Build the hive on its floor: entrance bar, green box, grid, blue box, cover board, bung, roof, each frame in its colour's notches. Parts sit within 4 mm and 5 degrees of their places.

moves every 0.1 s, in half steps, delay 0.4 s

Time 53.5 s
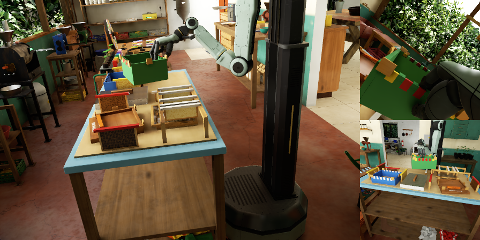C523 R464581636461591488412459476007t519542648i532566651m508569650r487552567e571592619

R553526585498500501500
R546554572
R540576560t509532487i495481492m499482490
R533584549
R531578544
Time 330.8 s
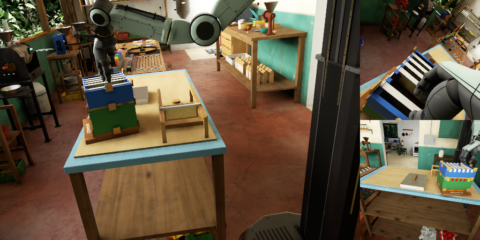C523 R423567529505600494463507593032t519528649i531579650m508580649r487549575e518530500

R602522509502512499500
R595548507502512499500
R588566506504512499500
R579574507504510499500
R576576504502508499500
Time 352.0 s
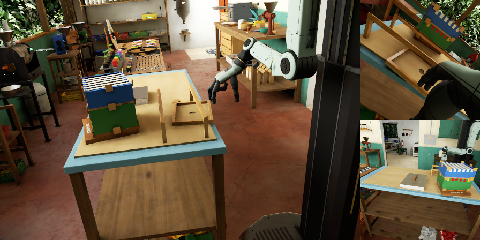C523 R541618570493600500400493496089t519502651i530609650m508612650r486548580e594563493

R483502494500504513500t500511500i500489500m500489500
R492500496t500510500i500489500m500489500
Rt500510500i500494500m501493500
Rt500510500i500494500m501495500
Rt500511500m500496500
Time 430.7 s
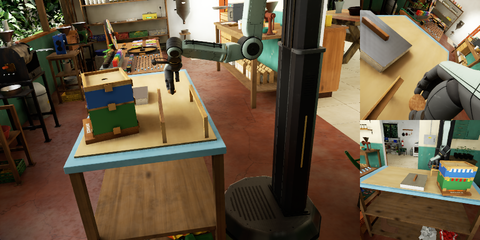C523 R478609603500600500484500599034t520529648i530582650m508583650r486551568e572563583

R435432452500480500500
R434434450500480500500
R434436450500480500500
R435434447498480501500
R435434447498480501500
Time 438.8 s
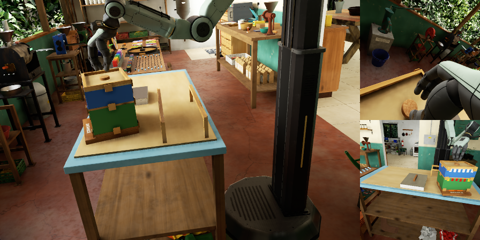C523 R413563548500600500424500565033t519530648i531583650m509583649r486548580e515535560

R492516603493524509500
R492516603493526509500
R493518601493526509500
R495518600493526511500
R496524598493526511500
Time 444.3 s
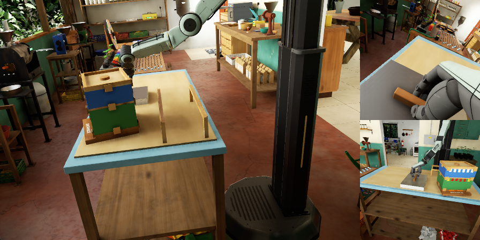C523 R409617636476597498492500600012t520540648i531572650m508572649r487548573e509533595

R483412483500488500500
R474406476500482500500i498488496r500501498
R467404470500478500500
R466404466500476500500
R467402463500474500500
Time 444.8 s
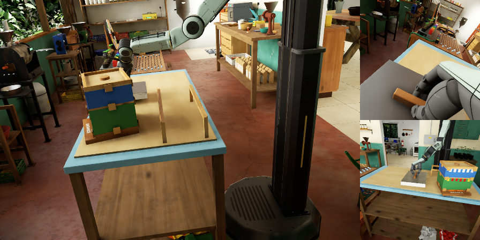C523 R408607635476597497489500599012t519540648i531571650m509572650r486550569e513536595

R472402459500474500500
R476404458498474501500
R479404456498474501500
R479402456500472500500
R481408454500470500500
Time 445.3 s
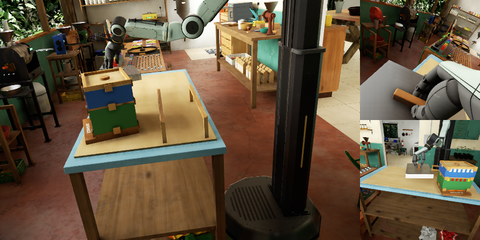C523 R399581626478597493467499594012t519540648i531571650m509572650r486551567e512536593

R483418449498470501500
R485442442498468501500
R488472438500466500500
R490488438500466500500t504523492r500501500
R493492436498464501500
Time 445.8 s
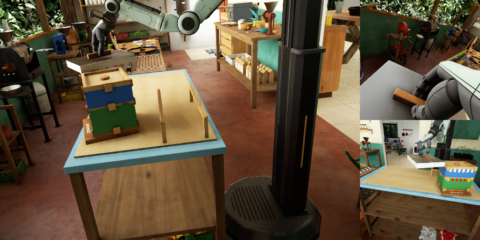C523 R393557613480597487443500582012t519540648i531571650m509572650r486551567e507531591

R498494437498464501500
R502496437498466501500
R506496436498466501500
R508496437500464500500
R513496438500464500500
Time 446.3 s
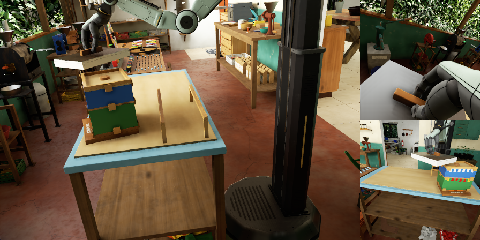C523 R390551596486597481420500560012t519540648i531571650m509572650r486552567e505529588

R516496439498464501500
R520498439498464501500
R524498438498466501500
R528500438498466501500
R533502441500464500500
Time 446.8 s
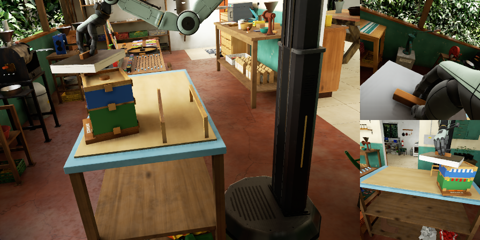C523 R392551580492597478406500533012t519540648i531571650m509572649r486552567e506530585

R537506444500464500500
R542510446499466498500
R545510449497466499500
R547510455497468499500
R539506466500476500500
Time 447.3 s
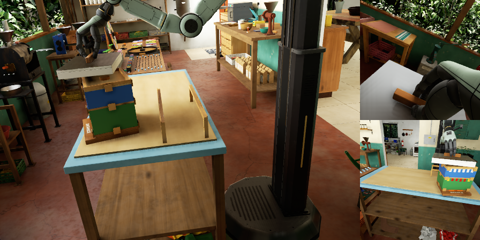C523 R400553561500597477400499496012t519540648i531571650m509572649r486552567e508533583

R528504479500484500500
R515500490
hold
hold
R501496502499500498500
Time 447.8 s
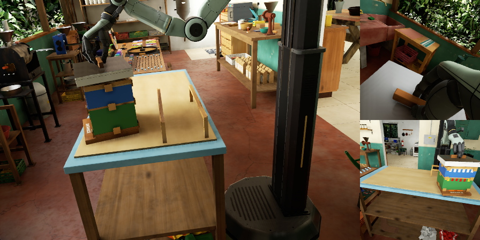C523 R411556549507597478405499469012t519540648i531571650m509572649r486552567e513537580

hold
R500496500
R502502499500504500500
R502508499498506501500
R502514499
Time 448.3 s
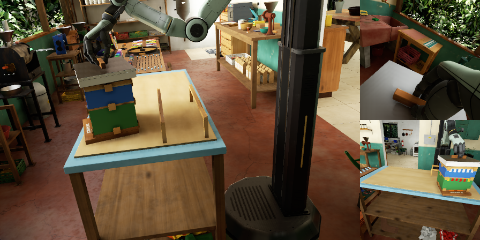C523 R413556548508597477406500467012t519540648i531571650m509572649r486552567e513538580

R502516499500502500500
R502516499
R500516500
R501516502
R503518501t503517495i498491497m499492496
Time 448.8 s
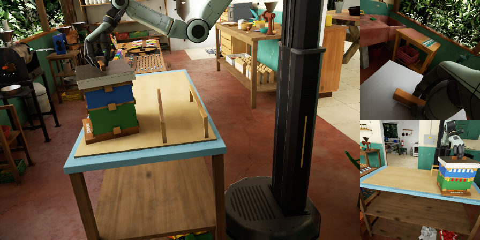C523 R413559548507597476405500470012t519540648i531571650m509572649r486552567e515539580

R503510501t501506499i499497499m500497499
Rt500499500i500501500m500501500
hold
Ri500501500m500501500
Rt500500499i500501500m500501500
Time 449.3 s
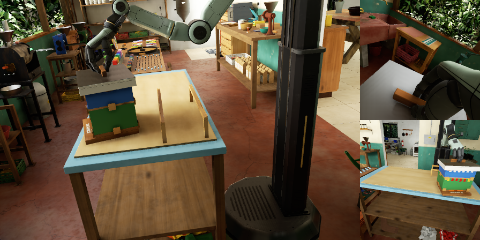C523 R413565548507597477405500470013t519540648i531571650m508572649r486552567e516540580

Rt500498500i500503500m500503500
Rt500493500i500508500m500507500r500498503
Rm500508500r500497507
Rt500496500m500505500r500497508
Rr500499507
Rm499500500r500500505
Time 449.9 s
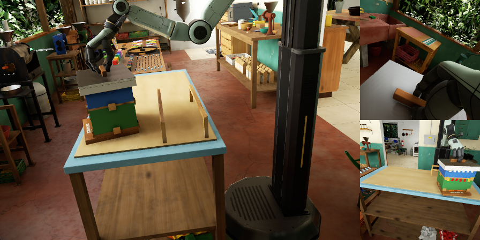C523 R413565548507597477405500470019t519537648i531575650m509575650r486552567e517540580

Ri500499500r500500504
Rm499500501
hold
hold
R498478501500502500500t500496500i500504499m500504500
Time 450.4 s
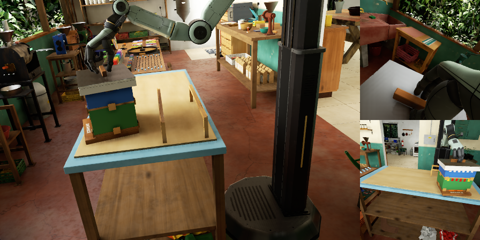C523 R413565548507597477405500470030t519532648i531581650m508581649r486549578e517540580

R495456498500506500500t500492501i500508500m500509500
R487456494500514500500t500491501i500510500m501510500
R485470493501524497500m501506500
R480476492501528497500
R479482491501528497500
R479484491501528497500
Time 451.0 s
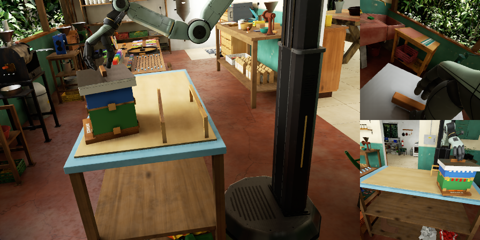C523 R412560548506597476404500472037t519528648i531584650m508585650r486548580e515539580

R479484491501528497500
R479484491502528499500
R482484492502528499500
R481482490502528499500
R480484492501528497500
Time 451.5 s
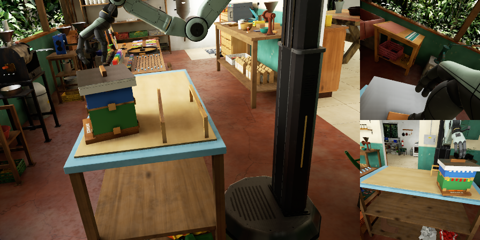C523 R407554545503597476400502497049t519522649i531591650m509591650r486548580e512536575

R479484491501528497500
R479484491501528497500
R481484490502528499500
R481484490504528499500
R479484491503528497500
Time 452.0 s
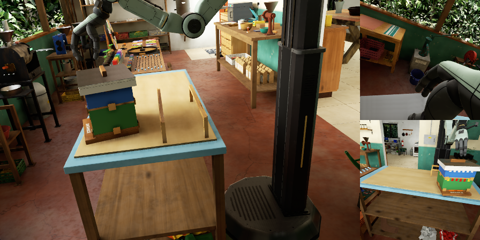C523 R401549543498597476403504524049t519522649i531591650m509591650r486548580e508531569

R479484491501528497500
R480482492502528499500
R480482492502528499500
R479484491501530497500
R481484490501528497500
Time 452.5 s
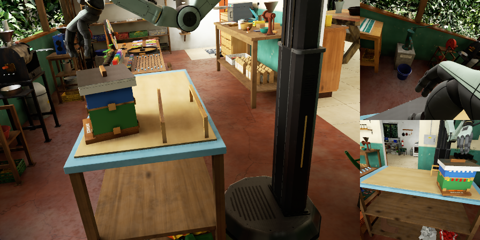C523 R396545541495598479413506549049t519522649i531591650m509591650r486548580e503523563

R479484491502528499500
R479484491502528499500
R479484491501528497500
R482484492501526497500
R485486493502522499500
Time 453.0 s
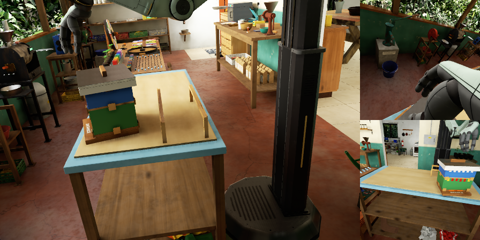C523 R390540538491598481430507571049t519522649i531591650m509591650r486548580e496511556

R490490495502516499500
R495494498
hold
hold
hold
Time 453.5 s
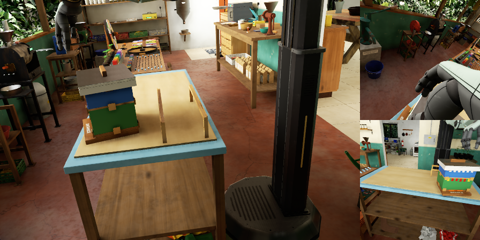C523 R384537536489598485450507586049t519522649i531591650m509591650r486548580e490492550

hold
R516498486500494500500t501498500i500501500m500501500
R533498473500488500500t501495500i500505500m500505500
R545498462500482500500t500491500i500508500m500508500
R553496454500478500500t500489500i500510500m500510500
R560496450500476500500t500489500i500510500m500510500
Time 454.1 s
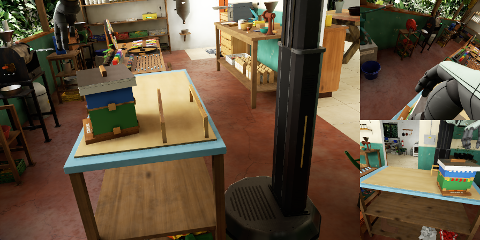C523 R384536536489598486452507588049t519522649i531591650m509591650r486548580e489487549

R568498442500474500500
R574498436499470498500
R577496433499468498500
R577494433499468498500
R577496433499470498500
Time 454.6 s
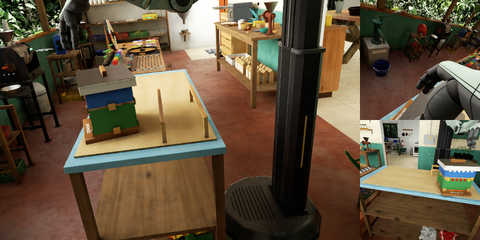C523 R396535525490598484438507578072t519511649i531602650m509602650r486548580e498506547

R577496433499470498500
R577496433499468498500
R577494433501468497500
R577494433501468497500
R577494433499468498500
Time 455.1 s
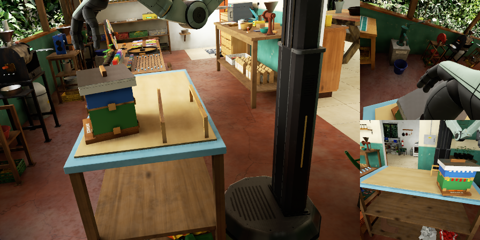C523 R417534507495598482419506558079t519507649i531605650m509605650r486548580e510521542

R577496433499468498500
R577496433499470498500
R574496436499470498500
R567494441500472500500
R552496455500478500500
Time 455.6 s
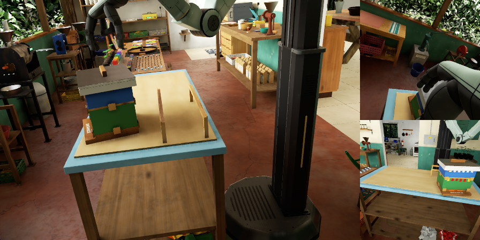C523 R439532489501598482405507531079t519507649i531605650m509605650r486548580e521528536

R536498470499486498500
R516498486
R505500496499498498500
hold
hold
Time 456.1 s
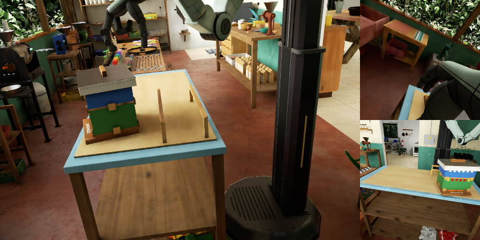C523 R458531473505598483400506506079t519507649i531605650m509605650r486548580e529531531

hold
hold
hold
hold
hold
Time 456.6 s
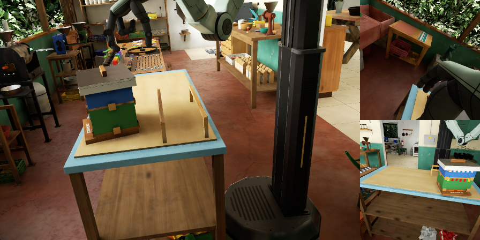C523 R460531471507598483400507503079t519507649i531605650m509605650r486548580e530531530

hold
hold
hold
hold
hold
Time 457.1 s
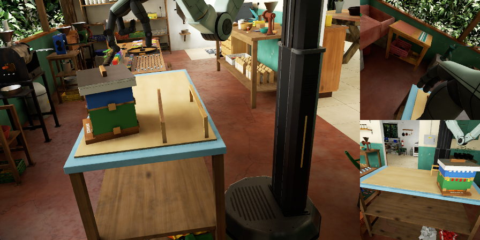C523 R460531471507598483400507503079t519507649i531605650m509605650r486548580e530531530

done
